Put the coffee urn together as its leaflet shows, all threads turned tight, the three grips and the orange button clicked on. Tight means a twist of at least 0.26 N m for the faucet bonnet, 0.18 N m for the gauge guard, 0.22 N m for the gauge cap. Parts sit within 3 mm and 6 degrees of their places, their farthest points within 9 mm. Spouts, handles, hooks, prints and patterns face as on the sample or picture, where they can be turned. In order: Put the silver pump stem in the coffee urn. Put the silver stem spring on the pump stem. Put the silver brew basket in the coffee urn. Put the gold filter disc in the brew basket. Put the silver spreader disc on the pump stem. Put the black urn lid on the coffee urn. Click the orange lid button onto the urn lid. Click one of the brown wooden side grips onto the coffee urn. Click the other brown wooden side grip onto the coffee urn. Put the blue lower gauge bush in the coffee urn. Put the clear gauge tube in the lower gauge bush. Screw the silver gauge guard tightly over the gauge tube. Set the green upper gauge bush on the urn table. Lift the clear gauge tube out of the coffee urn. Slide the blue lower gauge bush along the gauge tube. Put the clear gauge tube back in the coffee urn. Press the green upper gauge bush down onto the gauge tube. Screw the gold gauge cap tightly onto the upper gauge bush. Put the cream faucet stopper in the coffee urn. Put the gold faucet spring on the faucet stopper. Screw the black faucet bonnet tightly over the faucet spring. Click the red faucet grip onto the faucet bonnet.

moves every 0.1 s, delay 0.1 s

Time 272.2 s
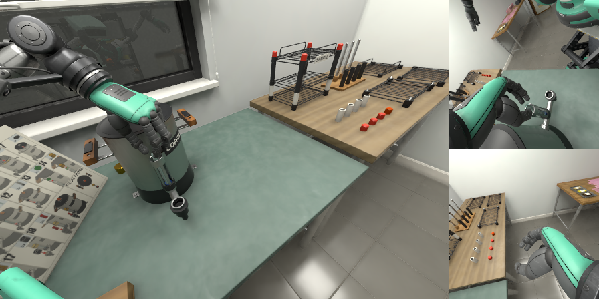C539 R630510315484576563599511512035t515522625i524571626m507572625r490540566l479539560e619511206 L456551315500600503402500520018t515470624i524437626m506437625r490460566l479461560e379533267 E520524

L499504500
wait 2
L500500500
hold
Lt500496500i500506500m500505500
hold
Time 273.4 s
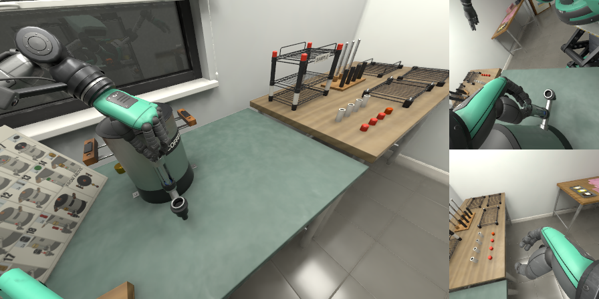C539 R630510315484576563599511512035t515522625i524571626m507572625r490540566l479539560e619511206 L456554315501600504402500520004t515465625i524447625m506444626r490460566l479461560e378533266 E520524

Lt501488496i498503498m500503497r500500497l500500497
Lt502482494i498504498m500505497l501500497
Lt501485495i499505498m500506497r500500497
Li499507497m499508496r500500497l501499498
Lm499509496l500500498
Li498506498r500500497l500500498
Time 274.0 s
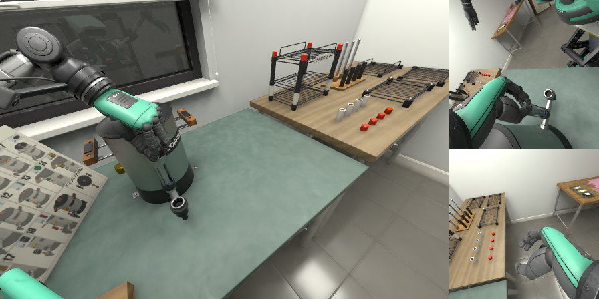C539 R630510315484576563599511512035t515522625i524571626m507572625r490540566l479539560e619511206 L456554315501600504402500520001t516462624i524448624m506444625r490460561l479460556e378533266 E520524

Li498504498r500500497l500500498
hold
Li499505498r500499498l500499498
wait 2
L500498499r500499499l500499498
L500497499
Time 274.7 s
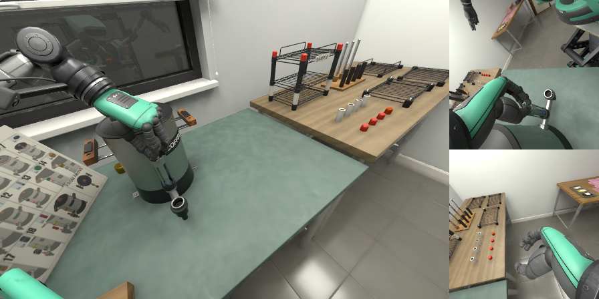C539 R630510315484576563599511512035t515522625i524571626m507572625r490540566l479539560e619511206 L456554315501600504402500520001t516462624i524448624m505444625r490459558l478459552e378533266 E520524

L500496499
L500495500t500487495r499499499
L500494499
L500493499
L500492499
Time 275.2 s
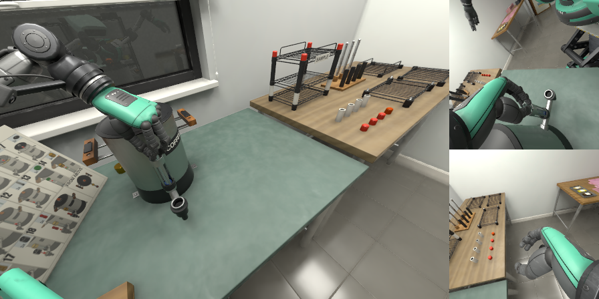C539 R630510315484576563599511512035t515522625i524571626m507572625r490540566l479539560e619511206 L456553315501600504402500520000t516462624i524448625m505444625r490458556l478458551e378533266 E520524

L500491499m500510495r500499500
L500491499
L500493499
L501496500
hold
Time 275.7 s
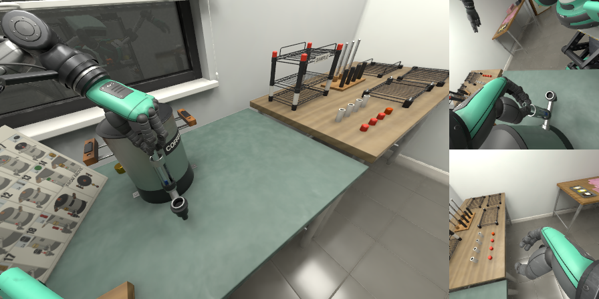C539 R630510315484576563599511512035t515522625i524571626m507572625r490540566l479539560e619511206 L456549315501600504402500520000t516461623i524448624m506444625r490457556l478458551e379532267 E520524

hold
Lt499488496
hold
L499498500
L499495500
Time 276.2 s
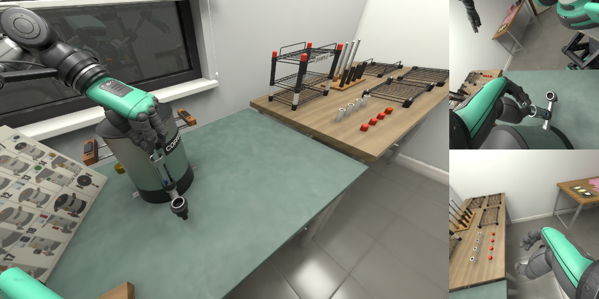C539 R630510315484576563599511512035t515522625i524571626m507572625r490540566l479539560e619511206 L456549315501600504402500520000t515462624i524449624m506444625r490457556l478458551e379532267 E520524

L500491500
L500488499i499503499
L500484499
L500482500
L500480501
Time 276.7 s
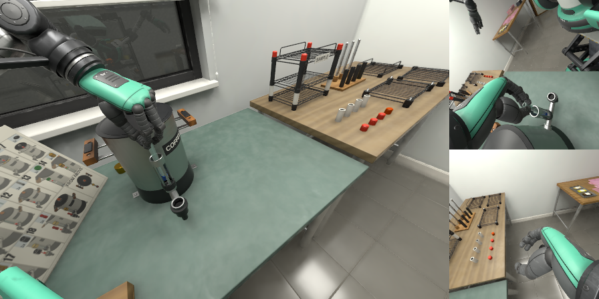C539 R630510315484576563599511512035t515522625i524571626m507572625r490540566l479539560e619511206 L456544315501600504402500519001t515462624i524448625m506444625r490457556l478458551e379531269 E520524

L500478500
L500477500
L500477500
L500478500
L500478499
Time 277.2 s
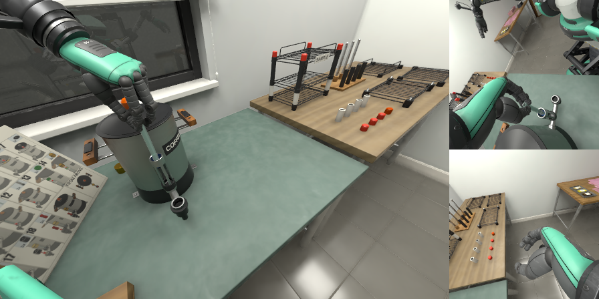C539 R630510315484576563599511512035t515522625i524571626m507572625r490540566l479539560e619511206 L456533315501600504402500519001t515462624i524448625m506444625r490457556l478458551e382528272 E520524

L500477499
L500476500e506489506
L500475500e506486505
L500473500
L500475499
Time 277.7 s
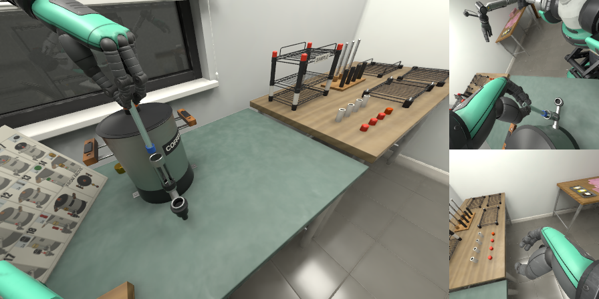C539 R630510315484576563599511512035t515522625i524571626m507572625r490540566l479539560e619511206 L456522315501600504402500519001t515462624i524448625m506444625r490457556l478458551e385523276 E520524

L500478500
L500483500m500511494
L500488500
L499493499
hold
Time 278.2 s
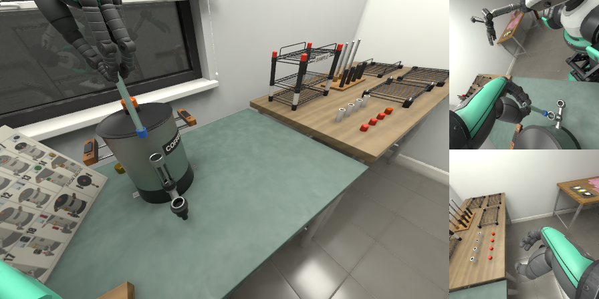C539 R630510315484576563599511512035t515522625i524571626m507572625r490540566l479539560e619511206 L456512316500600504402500519001t515462624i524448625m507444625r490457556l478458551e388518279 E520524

hold
hold
R492502501502498503500t500504500i500498500m500499500 L502501503499500498500
R483506503505496506500t501509498i499496499m500497499r500500499l500500499 L505502506498499497500
R473511506508494509500t500503500i500498500m500499500r499500500l500501500 L507503510497498495500
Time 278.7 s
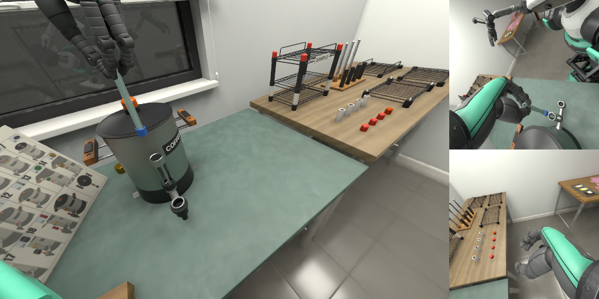C539 R628511315481575564598513513032t515524625i524570626m507571625r490540566l479539560e619511206 L456511316502600503402501519001t515462624i524448625m507444625r490457556l478458551e388518279 E520524

R466513508511492511500t500499500m500499500l500500501 L509504512496497493500
R462515509512491513500r500500501l500500501 L510505514495496492500
R461515509512491513500t500498500 L510505514495496492500
R461515509512491513500 L510504514496497492500
R460515509512490513500 L509505514496497492500
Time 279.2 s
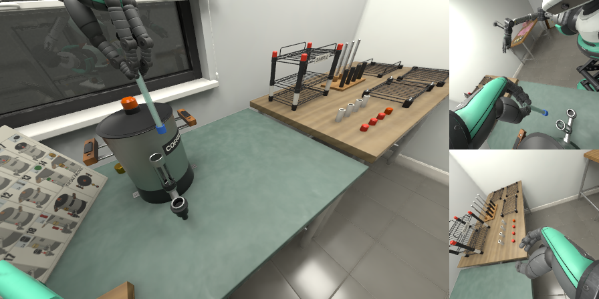C539 R609517320459556572591528530030t515525624i524569626m507570625r490540566l479539560e621518201 L462513322514599496402514513001t515462624i524448625m507444625r490457556l478458551e389519281 E520524

R461516509512490514500 L509505514496496492500
R461516509512491514500 L510505514495496492500
R461516510512491513500e501507495 L510505513495497492500
R461516510512491513500 L510505513496497491500
R461516510512491513500 L510505514496496491500
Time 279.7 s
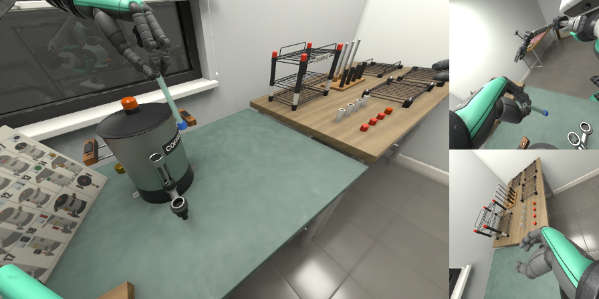C539 R589524325437529572577539551030t515524624i524569626m507569625r490540566l479539560e622524199 L467516329528595489404529506001t515462624i524448625m507444625r490457556l478458551e389521282 E520524

R460517510512491513500 L510505514496496492500
R460516511512491513500 L510505514496497492500
R461516511512491513500 L510505514496497492500
R461516511512491513500 L509505513496497492500
R462516510511491512500 L509504512496497493500e501501502
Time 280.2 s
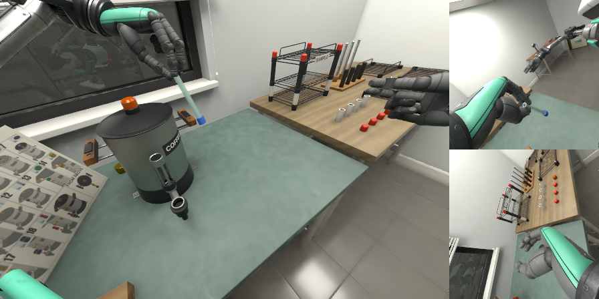C539 R568531330423499564558542570030t515524624i524569626m507569625r490540566l479539560e623527203 L473518336542589484409542498001t515462624i524448625m507444625r490457556l478458551e390523284 E520524

R466513508509492511500 L508504510496497494500
R472510506508494509500 L507503509497497495500i499502499
R476509506507495508500 L506503507497498495500
R476510506507495508500 L506503507497498495500
R474511507508494509500 L506503509497497495500
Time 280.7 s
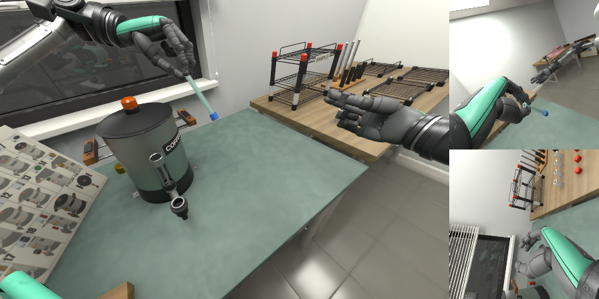C539 R552536333418477552541539582030t515524624i524569626m507569625r490540566l479539560e622541214 L477520340552583480414551491001t515462624i523448625m507444625r490457556l478458551e391524285 E520524

R472513508509494510500 L507504510497497494500
R468514510510493511500 L508504511497497493500
R463516511511492512500 L509505512496497493500e505509506
R459517512511492513500 L510505513496497492500e505512506
R458517512511492513500 L510506513495497492500e506513508
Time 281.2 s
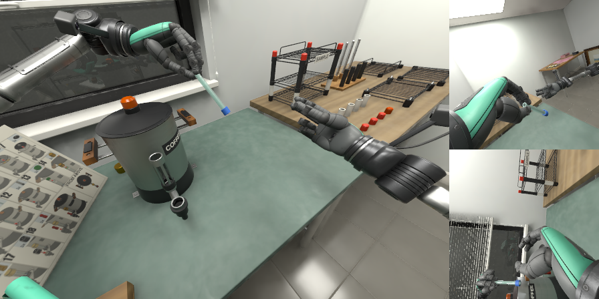C539 R536541337419454535523530593030t515524624i524569626m507569625r490540566l479539560e610572224 L481521346561576478421559484001t515462624i523448625m507444625r490457556l478458551e393526287 E520524

R457514512512491513500e453533523 L509504511496497493500e505510505
R457517511512491513500e458522527 L507505508497497495500e504509504
R462513510510492512500e466511526 L504502505498498496500
R471510508508494509500e475503522
R482506504505497506500e485500515 L500499500
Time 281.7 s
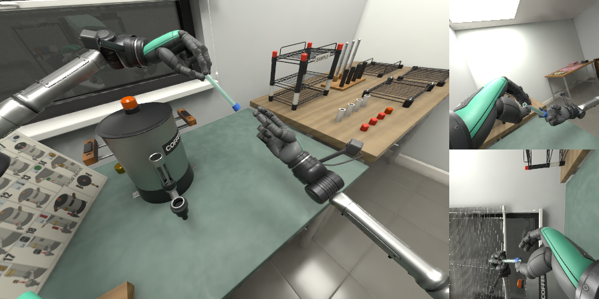C539 R516549342428432513504515599030t515524624i524569626m507569625r490540566l479539560e588588236 L485524350569568476428565477001t515462624i523448625m507444625r490457556l478458551e395531290 E520524

R492502501e494499507
R498501500500500500500e500500501
Re501500500
hold
R500499499
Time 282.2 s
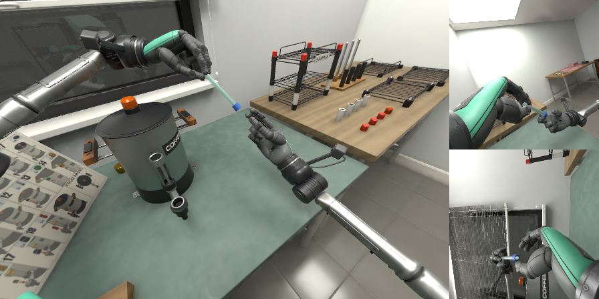C539 R513550343430429509502512599030t515524624i524569626m507569625r490540566l479539560e584588240 L485523350569568477428566477001t515462624i523448625m507444625r490457556l478458551e395531290 E520524

R498498499499500500500
R495497499499501501500
R491495499498502501500e493504499
R489494499497503501500e492505499 L500500500
R489492500
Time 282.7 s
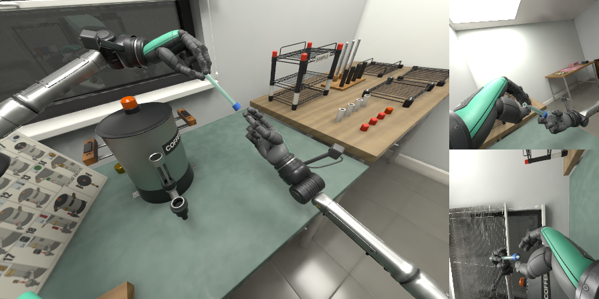C539 R510548343431429512503514599030t515524624i524569626m507569625r490540566l479539560e582589239 L485523350569568477428566477001t515462624i523448625m507444625r490457556l478458551e395532290 E520524

R490492502499501500500
R491490503
R491491503
R492493502e497498506
R494494502e499497505
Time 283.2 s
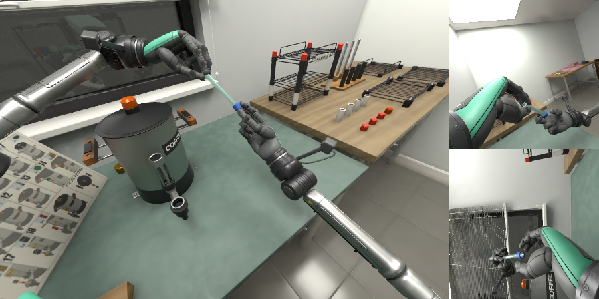C539 R506544344431429514505515599030t515524624i524569626m507569625r490540566l479539560e579590241 L485523350569568477428566477001t515462624i523448625m507444625r490457556l478458551e395532290 E520524

Re500498502
hold
hold
Ri500499500
Rt500505500i500494500m500496500
R500500499
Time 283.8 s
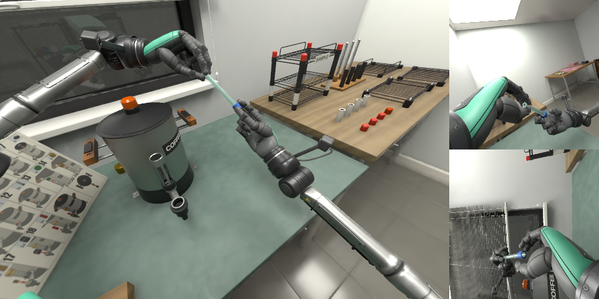C539 R505543344431429514505515599029t515525624i524568626m507569625r490540566l479539560e578589242 L485523350569568477428566477001t515462624i523448625m507444625r490457556l478458551e395532290 E520524

R499500499i500494500m500496500
Rt500504500i500494500m500496500
R500500500t500504500i500494500m500496500
Rt500504500i500494499m500496500
Rt500504500i500497499m500496500
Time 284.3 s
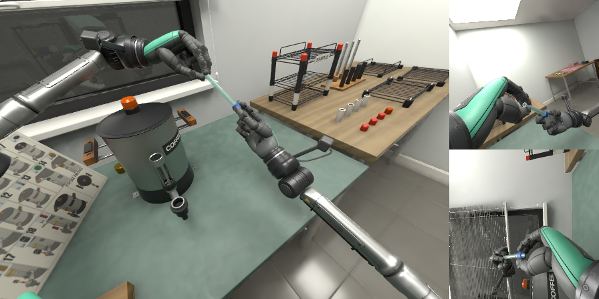C539 R505544344431429514505515599014t515531624i524559626m507562625r490540566l479539560e578589242 L485523350569568477428566477001t515462624i523448625m507444625r490457556l478458551e395532290 E520524

Rt500499500i499499500m500496500
Rt500503499i499498500m500499500
Rt501509498i499496499m500498499r500500498l500500498
Rt501510497r500500497l501500497
Rt501510497i499495498m499497498r500500497
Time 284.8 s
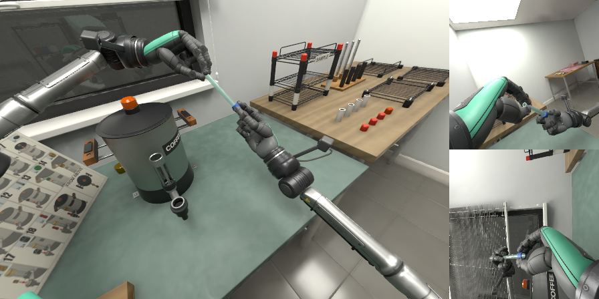C539 R505544344431429514505515599011t515533624i524557626m507561625r490540565l478539559e578589242 L485523350569568477428565477001t515462624i523448625m507444625r490457556l478458551e395532290 E520524

Rm499495498r500500497l501501497
Rt500504499i499497499m500498499r500500499l500500499
Rt500499500i500501500m501500500r500500502l500500501
Rt500499500m501501500r500500502
Rt500498500i500502500m500502500
Rt500498500i500502500m500503500l500500501
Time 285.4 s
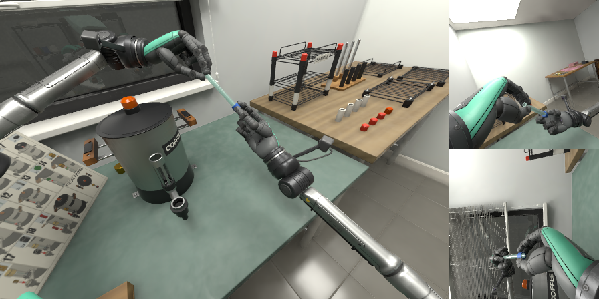C539 R505544344431429514505515599014t515532624i524558626m507562625r490540564l479539558e578589242 L485523350569568477428565477001t515462624i523448625m507444625r490457556l478458551e395532290 E520524

Rt500497500i500503500m500503500
Rt500498500i500503500
hold
R499500500
R498501499i500503500r500500501
R498501499m500499500l500500501
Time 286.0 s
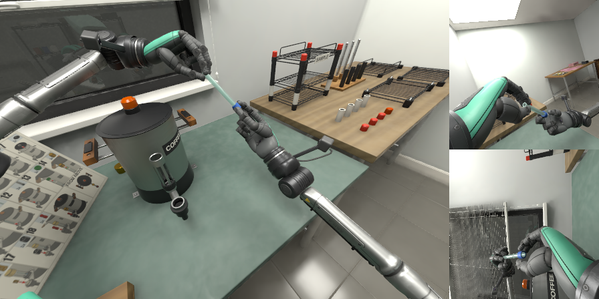C539 R504544344431429514505515599019t515529624i524562626m507565625r490540564l479539558e578589242 L485523350569568477428566477001t515462624i523448625m507444625r490457556l478458551e395532290 E520524

Rr500500501
hold
Rt500505500i500495500m500495500r500500501
hold
Ri500494500m500495500
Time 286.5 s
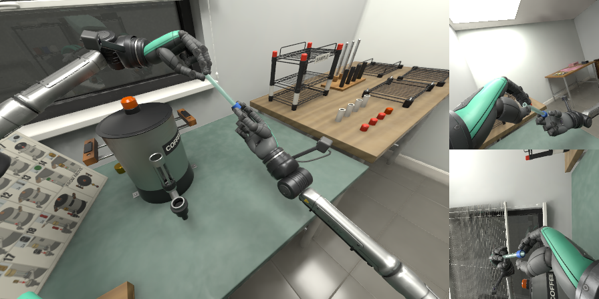C539 R504544344431429514505515599018t515530624i524563626m507563625r490540566l478539559e578590242 L485523350569568477428566477001t515462624i523448625m507444625r490457556l478458551e395532290 E520524

Rt500499500i500499500m500495500
Rm500495500
hold
Rt501508499i499495499m499499499r500500499
Rt501513497i499493498m499498498r500500497l501500497
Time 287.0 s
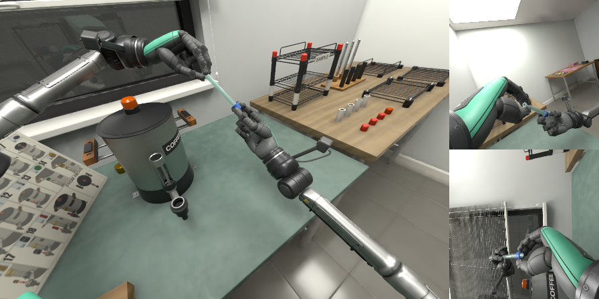C539 R504544344431429514505515599013t515530625i524560626m507556626r490540566l478539559e578590242 L485523350569568477428566477001t515462624i523448625m507444625r490457556l478458551e395532290 E520524

Rt501511497
Rt501510497i498493498m500497498r500500497
Rr500500497l501500498 Lt500488496
Ri498492498r500500497l500500498
Ri499492497r500500497l500500498
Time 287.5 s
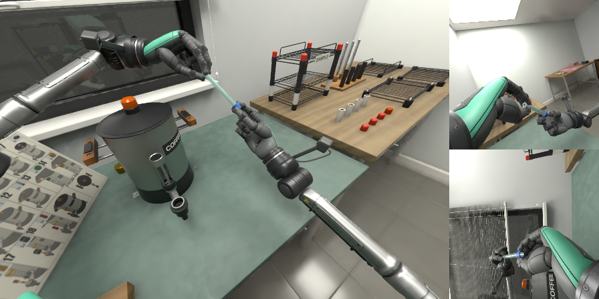C539 R504544344431429514505515599009t514534624i524560626m506556625r490540562l479539556e578590242 L485523350569568477428566477001t515462624i523448625m507444625r490457556l478458551e395532290 E520524

Rr500500497l500500498
hold
Rr500501498l500501498
hold
hold
Rt502510497r499501499l500501499
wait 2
Ri498492498m500498500r500502499
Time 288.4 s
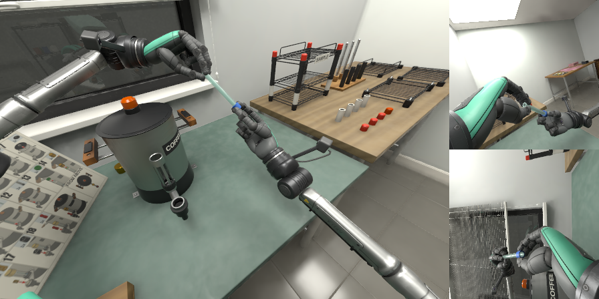C539 R504544344431429514505515599009t514534624i525560626m506556625r490542557l478541551e578590242 L485523350569568477428566477001t516462624i523448625m507444625r490457556l478458551e395532290 E520524

hold
hold
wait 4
Rt502514495i498489495m500495497
Rt502515494i497488495
Rt502516495l500501500
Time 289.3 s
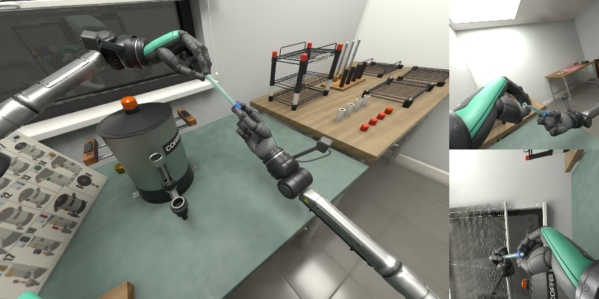C539 R504544344431429514505515599009t514534624i524559626m506556625r490543556l478541551e578590242 L485523350569568477428566477001t516462624i523448625m507444625r490457556l478458551e395532290 E520524

hold
Rt503517494i498488496
hold
hold
Rt503517494i497487495m500495498 Lt500494498i500501500m499506497
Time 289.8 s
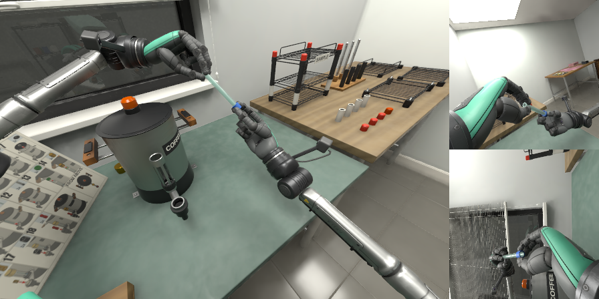C539 R504544344431429514505515599008t514535624i524560626m506556624r490543556l478542551e578590242 L485523350569568477428566477001t516462624i523448625m507444625r490457556l478458551e395532290 E520524

Ri497486495m500494498 Lt500499500i500500501m500501500
Rt503518494 Lt500501500i500499500m500499500
Rt503518493m499494497 Lt500502500i500498500m500499500
Rt503519493 Lt500502499i500497499m500498499
Ri496486495 Lt500503500i500497500m500498500
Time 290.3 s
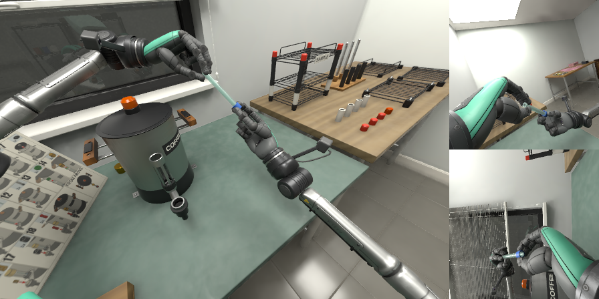C539 R504544344431429514505515599008t514535624i525559626m506555625r490543556l478542551e578590242 L485523350569568477428566477005t516464624i524447625m507442626r490457556l478458551e395532290 E520524

Rt503520492i496485494m500494497 Lt500507500i501490500m500493500r500502503l500501503
Li500491501m500495500r500501503
Lr500502506l501502506
Lt499500500r500501505l500501504
Lr500500504l500500503
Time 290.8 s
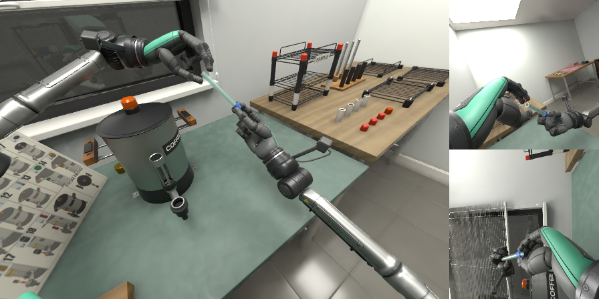C539 R504544344431429514505515599008t514535623i523560626m506555624r490543556l478542551e578590242 L485523350569568477428566477020t516471624i524436626m507436625r490459560l478460554e395532290 E520524

Lr500500502l500500502
Lr500500502
Ll501500501
Ll501500501
Lr500501501
hold
L499499500
L495495501
L490489503e502503502
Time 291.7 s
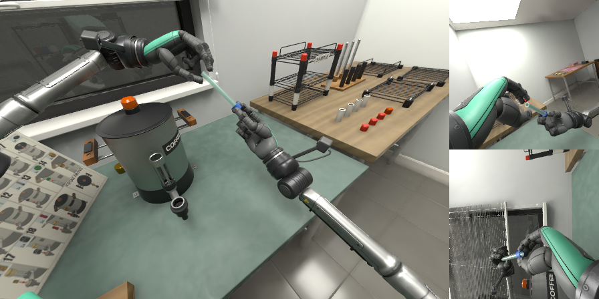C539 R504544344431429514505515599008t514535623i523560626m506555624r490543556l478542551e578590242 L485523350569568477428566477020t515470624i524436626m507436625r490460566l479461559e395532290 E520524

L484483504e504503505
L481481505501500502500e505503505
R504498499498502498500 L483481504502498505500e504498504
R510497498496503496500 L488485502504495509500
R517496497493505493500 L491486500505494512500
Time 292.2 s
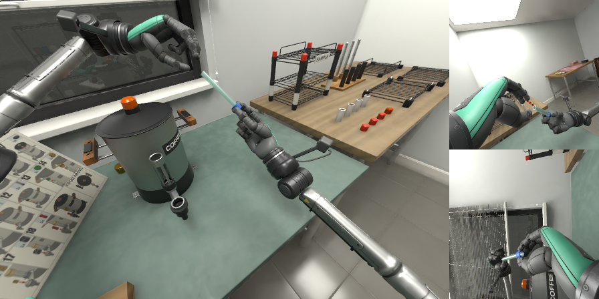C539 R504544344430430515506516599008t514535623i523560626m506555624r490543556l478542551e578590241 L478516353568570478426564477020t515470624i524436626m507436625r490460566l479461559e396532291 E520524

R522495496492506490500 L491486499505494513500
R523494495491506489500 L491487499505494512500
R524494495491507489500 L491488499505494512500
R523494495490507490500t503519493i497483493m500495498 L491488500505495512500
R523493496490507490500 L491487500505495512500
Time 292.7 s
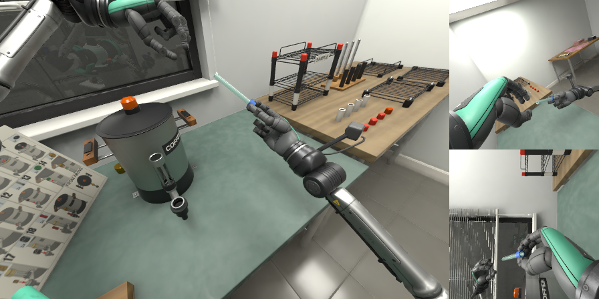C539 R514542343423445532519528594008t514535623i523560626m506555624r490543556l478542551e581593234 L473510353553584492417550474020t515470624i524436626m507436625r490460566l479461559e396527291 E520524

R524493496491507490500 L492487500505494512500
R524493496491507490500 L492488499505494512500
R523493496491507490500 L492488499505494512500
R523493496491507489500 L492488500505495512500
R523493496491507489500 L493490500504496510500
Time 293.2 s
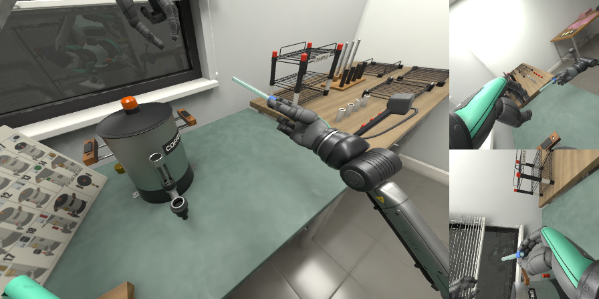C539 R526540342420466549536538585008t514535624i523560626m506555625r490543556l478542551e584593231 L467505354535594504411534469020t515470624i524436626m507436625r490460566l479461559e398521291 E520524

R523493496490507490500 L495493500503497507500
R522493497490506490500 L497496500502498504500
R521494498491506489500
R516495499492504488500
R510498501492501488500
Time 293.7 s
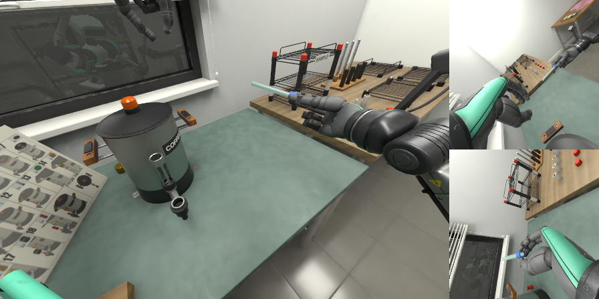C539 R538538341422490562553542573008t514535624i523560626m506555625r490543556l478542551e592586233 L465502355524597510410526466020t515470624i524436626m507436625r490460566l479461559e400517291 E520524

R504499503493498487500
R501501505493496486500
R500501505493496486500
R500501505494496486500
R500501505494496486500
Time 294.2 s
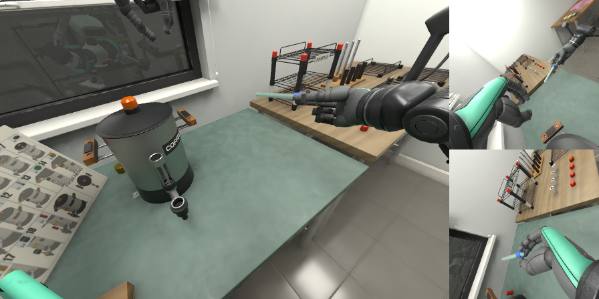C539 R540539342422516560561538570008t514535624i523560626m506555625r490543556l478542551e598576239 L465502355524597510410526466020t515470624i524436626m507436625r490460566l479461559e400517291 E520524

R500501505493496486500
R499501505493496486500
R499501505494496486500
R499502506494496486500
R499502505493496487500
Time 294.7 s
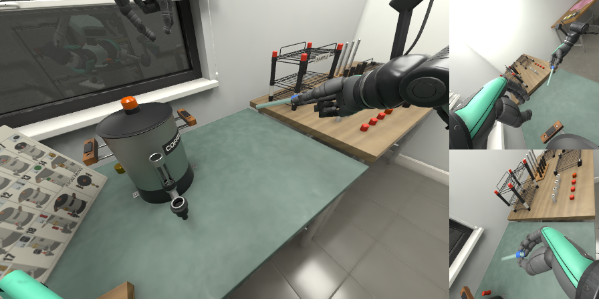C539 R540541345425541552565530570008t514535624i523560626m506555625r490543556l478542551e599566246 L465502355524597510410526466020t515470624i524436626m507436625r490460566l479461559e400517291 E520524

R499501505493496487500
R498501505494495486500
R498502506494495486500
R499502506494496486500
R499501505493497486500
